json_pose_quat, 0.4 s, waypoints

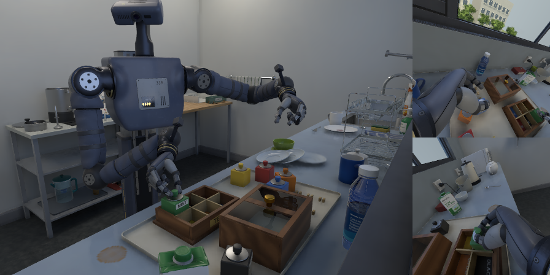R 493 -110 97, 82 11 -56, 13 -99 0, 5, tips 15 33 124, 16 60 125, 7 45 63, -10 42 56, -22 42 51. L 499 302 246, 17 -80 -58, -98 -21 0, 18, tips 15 -24 125, 15 -70 126, 6 -43 74, -10 -40 66, -21 -39 60. Base. Camera 1123 -412 431, -81 53 -26, 54 84 0
{"right": {"position": [0.493, -0.110, 0.097], "rotation": [0.030, -0.880, -0.060, -0.469], "gripper": 0.005, "thumb": [0.015, 0.033, 0.124], "index": [0.016, 0.060, 0.125], "middle": [0.007, 0.045, 0.063], "ring": [-0.010, 0.042, 0.056], "little": [-0.022, 0.042, 0.051]}, "left": {"position": [0.499, 0.302, 0.246], "rotation": [0.290, 0.691, -0.558, 0.356], "gripper": 0.018, "thumb": [0.015, -0.024, 0.125], "index": [0.015, -0.070, 0.126], "middle": [0.006, -0.043, 0.074], "ring": [-0.010, -0.040, 0.066], "little": [-0.021, -0.039, 0.060]}, "base": [0.000, 0.000, 0.000]}

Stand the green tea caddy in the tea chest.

{"right": {"position": [0.494, -0.110, 0.087], "rotation": [0.030, -0.881, -0.060, -0.469], "gripper": 0.000, "thumb": [0.017, 0.043, 0.121], "index": [0.018, 0.050, 0.122], "middle": [0.007, 0.045, 0.062], "ring": [-0.011, 0.042, 0.056], "little": [-0.021, 0.041, 0.052]}, "left": {"middle": [0.007, -0.043, 0.074], "ring": [-0.010, -0.040, 0.065], "little": [-0.021, -0.039, 0.059]}}
